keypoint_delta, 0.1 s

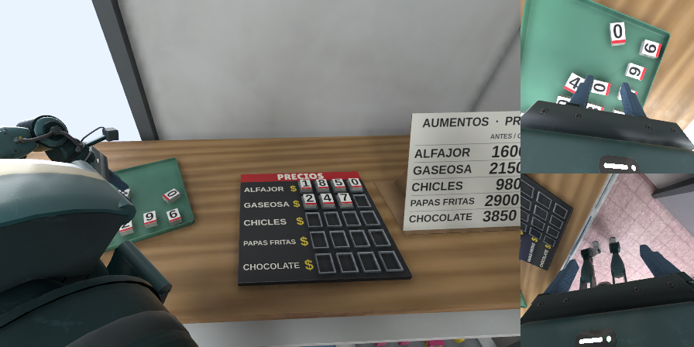R 335 235 113, 0 100 0, 76 0 -64, 110. L -339 440 446, 33 93 18, 47 0 -88, 50. Base. Head 40 40. Camera 509, 0 64 77, 100 0 0

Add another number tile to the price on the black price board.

R500501500 L485506500500501498505500501 B500500500
